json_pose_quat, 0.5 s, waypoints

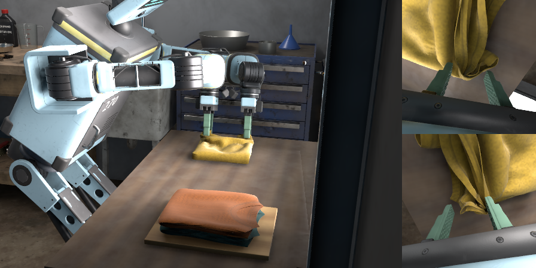R 400 94 38, 3 -28 -96, 8 -96 28, 56. L 534 107 38, 3 -27 -96, -9 96 -28, 56. Base. Camera 774 -1454 575, -24 92 -32, 97 25 1
{"right": {"position": [0.400, 0.094, 0.038], "rotation": [0.140, 0.989, 0.044, 0.009], "gripper": 0.056}, "left": {"position": [0.534, 0.107, 0.038], "rotation": [0.006, -0.048, 0.989, -0.139], "gripper": 0.056}, "base": [0.000, 0.000, 0.000]}

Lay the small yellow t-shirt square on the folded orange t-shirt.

{"right": {"position": [0.401, 0.091, 0.022], "rotation": [0.132, 0.990, 0.044, 0.014], "gripper": 0.061}, "left": {"position": [0.533, 0.104, 0.020], "rotation": [0.007, -0.048, 0.991, -0.128], "gripper": 0.059}}
